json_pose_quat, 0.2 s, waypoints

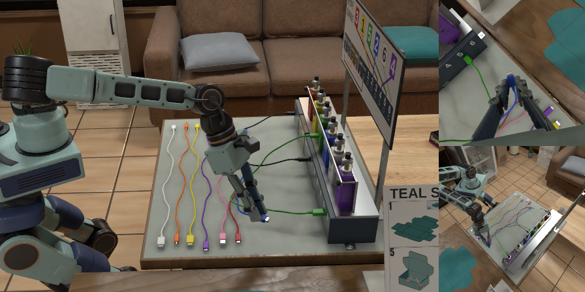R 379 -508 870, 23 -36 -90, -84 -54 0, 16. Base. Camera -139 -1312 1623, 40 75 -52, 87 -49 -3
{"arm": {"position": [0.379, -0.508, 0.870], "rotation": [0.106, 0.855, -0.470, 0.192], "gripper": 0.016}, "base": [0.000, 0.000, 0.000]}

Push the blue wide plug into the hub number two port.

{"arm": {"position": [0.395, -0.506, 0.890], "rotation": [0.066, 0.931, -0.290, 0.210], "gripper": 0.000}}
